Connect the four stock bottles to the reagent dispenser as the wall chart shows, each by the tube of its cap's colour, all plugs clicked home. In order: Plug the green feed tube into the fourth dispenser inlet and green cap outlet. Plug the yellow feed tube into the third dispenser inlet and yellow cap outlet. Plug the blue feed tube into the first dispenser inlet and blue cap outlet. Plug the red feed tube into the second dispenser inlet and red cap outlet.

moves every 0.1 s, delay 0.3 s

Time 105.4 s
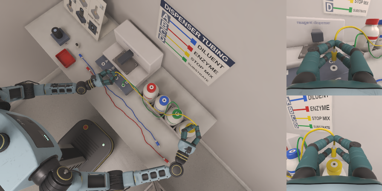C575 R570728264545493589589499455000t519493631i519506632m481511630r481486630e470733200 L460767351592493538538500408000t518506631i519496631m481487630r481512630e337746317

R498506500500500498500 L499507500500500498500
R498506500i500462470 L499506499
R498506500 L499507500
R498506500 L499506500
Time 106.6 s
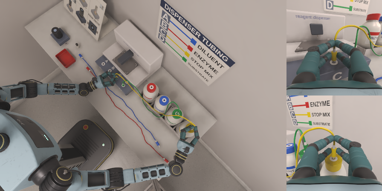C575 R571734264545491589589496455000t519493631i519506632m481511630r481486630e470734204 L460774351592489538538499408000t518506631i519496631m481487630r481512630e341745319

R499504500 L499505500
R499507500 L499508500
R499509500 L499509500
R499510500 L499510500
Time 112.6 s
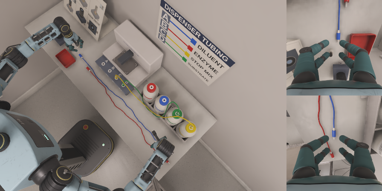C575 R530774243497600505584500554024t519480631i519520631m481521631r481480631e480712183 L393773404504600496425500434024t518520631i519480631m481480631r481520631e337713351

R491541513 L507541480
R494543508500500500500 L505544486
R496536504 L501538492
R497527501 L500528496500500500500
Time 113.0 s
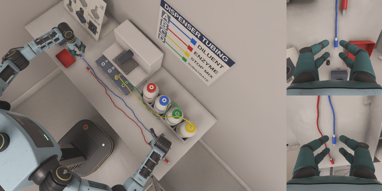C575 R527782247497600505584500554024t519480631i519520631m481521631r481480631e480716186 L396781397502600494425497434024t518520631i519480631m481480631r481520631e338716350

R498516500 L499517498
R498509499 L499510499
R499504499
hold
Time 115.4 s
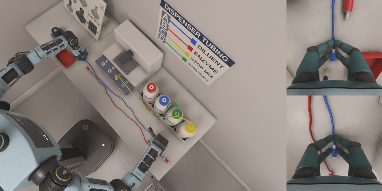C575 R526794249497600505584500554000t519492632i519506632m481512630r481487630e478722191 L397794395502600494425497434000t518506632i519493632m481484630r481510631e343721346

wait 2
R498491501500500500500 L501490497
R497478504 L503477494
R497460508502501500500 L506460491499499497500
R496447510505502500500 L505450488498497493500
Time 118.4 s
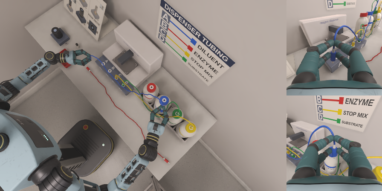C575 R530723288535510593594493466000t519492632i519506632m481512630r481487630e458737184 L421759376599508510509507401000t518505631i519493632m481485630r481510631e316745313

R504506517 L517507500
hold
hold
hold
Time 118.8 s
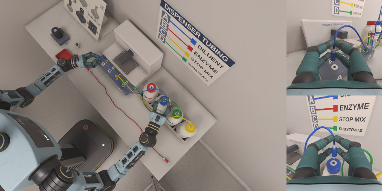C575 R535726300542494591591500458000t519492632i519506632m481512630r481487630e457743199 L434764377598494518518500402000t518505631i519493632m481485630r481510631e333750308

L499500500
R500500500
hold
hold
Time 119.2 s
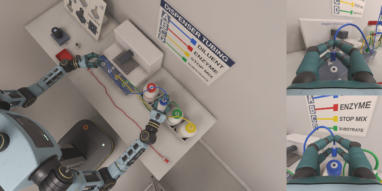C575 R535726302542494591591500458000t519493632i519506632m481512630r481487630e457743201 L436765377598494519519500402000t518505631i519493632m481485630r481510631e336750308

hold
hold
hold
hold
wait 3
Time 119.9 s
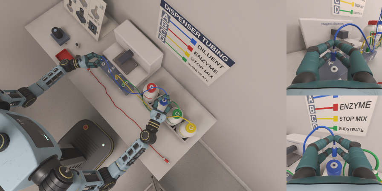C575 R535727302542494591591500458000t519493631i519506632m481512630r481487630e457743201 L436765377598494519519500402000t518505631i519493632m481485630r481510631e336750308

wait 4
R499500499 L499500499
R498503499 L499503499500500498500
R498505499501500500500 L499505499499500497500
R498506499501501499500 L499506498499500497500
R498507500 L499507498499500497500
R498507500501500499500 L498507498499500497500
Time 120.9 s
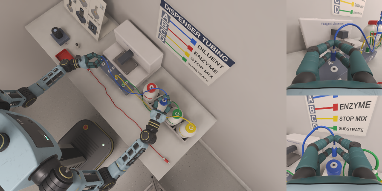C575 R535727302542494591591500458000t519493631i519506632m481512630r481487630e457743201 L436766377598494519519500402000t518505631i519493632m481485630r481510631e336750308

R498507500501500499500 L499507498499500497500m500536478
R498506499 L499506499499499497500
R498507499 L499506499
R499507499 L499507499
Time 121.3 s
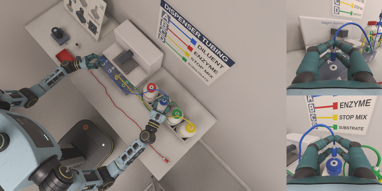C575 R535729302543493590590500457000t519493631i519506632m481512630r481487630e455744202 L436768376598491518518498402000t518505631i519493632m481485630r481510631e338750307

R499507500 L499507499
R499506500 L499507499
R499506500 L499507500
R499507500 L499506500
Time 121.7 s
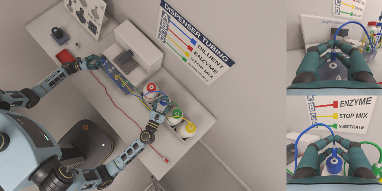C575 R535732302542492590590499457000t519493631i519506632m481512630r481487630e453745203 L436770376597488519519496402000t518505631i519493632m481485630r481510631e340750307

R499507499 L499506500
R499505499 L499504499
hold
hold
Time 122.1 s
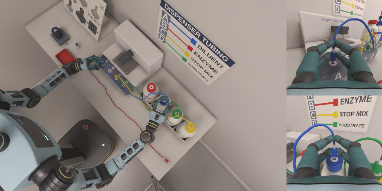C575 R535734302543492590590499457000t519493631i519506632m481512630r481487630e452746205 L436773376597488519519496402000t518505631i519493632m481485630r481510631e342750307

L500502500
hold
hold
R499504500 L499504500
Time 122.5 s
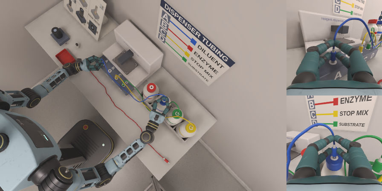C575 R535735302542491590590499457000t519493631i519506632m481512630r481487630e451746206 L436773376597488519519496402000t518505631i519493632m481485630r481510631e342749308

R499507500 L499507500
R499510500 L499510500
R499510500 L500510500
R499511500 L500511500r500463474
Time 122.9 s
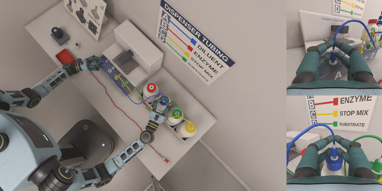C575 R535735302543491590590499457000t519494631i519506632m481512630r481487630e451746206 L436774376597488519519496402000t518505631i519493632m481485630r481510631e342749308

R500513501 L500512500
hold
hold
hold
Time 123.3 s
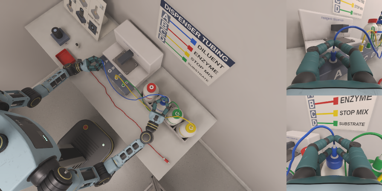C575 R534736302543490590590499457000t519494631i519506632m481513631r481488630e450747207 L435775376597487519519497402000t518505631i519493632m481485630r481510631e344749309

hold
hold
hold
hold
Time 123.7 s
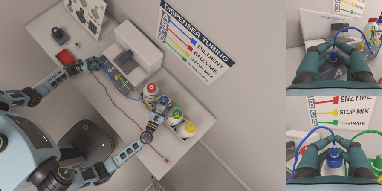C575 R534737302542490590590499457000t519494631i519506632m481513631r481488630e450747208 L435776376597487519519497402000t518505631i519493632m481485630r481510631e345749309

hold
R500505500499500501500t500525484i500462471m500464476r500535477 L500504500t501474483i500537472m500535478r500464475
R499502499500500500500t500516490i500474482m500474485r500525486 L499502499500500500500t500484490i500526483m500526487r500474485
R499501499t500498498i500497495m500493497r500506497 L499501499t500502497i500504495m500508497r500495496
R499500499t500487500i500512498m500506500r500494500 L499500499t500514500i500488499m500496501r500509500
Rt500486501i500515499m500508500r500492501 Lt501515500i500486500m500495501r500510500
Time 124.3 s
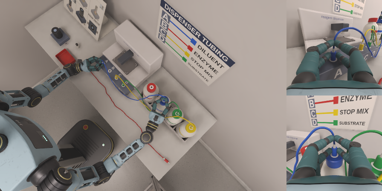C575 R534737302543490590590499457000t519494631i519506632m481513631r481488630e450747208 L435776376597487519519497402000t518505631i519493632m481485630r481510631e344749309

Rt499486502i500516501m500508501r500492501 L499499499t501514501i500485501m500494501r500510500
Rt499495501i500508501m500505501r500495501 Lt500506500i500493500r500506500
R497498497t500499500i500502500m500501500r500498500 L496498499t500501500i500498500m500496500r500501500
R494497488t500502500i500499500e497500487 L487498497m500499500
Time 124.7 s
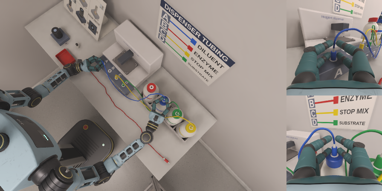C575 R534738302543490590590499457013t519484630i519513630m481517631r481484630e449747207 L435776376597487519519497402012t518515631i519487630m481482631r481516631e344749308

R490497476r500501500 L475496494m500501500
R486497459498499500500t500501500 L460492489501501502500e461505484
R484497445495497499500 L449486484503503505500e446503482
R487497435488492497500 L446478481506507512500e432495489
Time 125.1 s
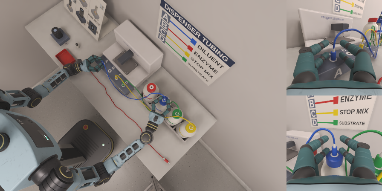C575 R534737301543490590590499457026t519479631i519521631m481521631r481479631e449747206 L434776376597487519519497402025t519521631i519480631m481478631r481521631e343750307

R492498431481487495500 L450473480509510518500e426485500
R499501434475483494500 L461471482512513523500
R504504440473481494500 L472473484514514525500
R508507447472480494500 L480476488516514526500
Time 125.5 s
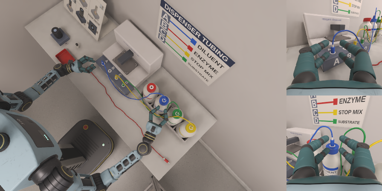C575 R529737285540495591591496460024t519480631i519520631m481520631r481480631e445746191 L420772372598493517517501401024t519520631i519480631m481479631r481520631e327751302

R511508451472480494500 L485479491516513526500
R512510455471481493500 L489482494516512526500
R512511457471481493500 L492484496515512527500
R512513459471482493500 L495487498514512528500
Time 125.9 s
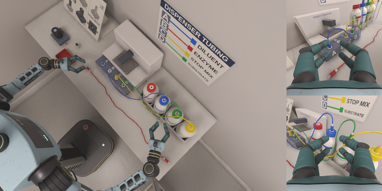C575 R529739265522520595596481482024t519480631i519520631m481520631r481480631e452735174 L409764367598519504501518402024t519520631i519480631m481480631r481520631e304742308

R513514460471482493500 L497490500513512529500
R513516462470483493500 L498493502511511529500
R513518463470483493500 L499496505510511530500
R512520464469484493500 L499499507508511530500
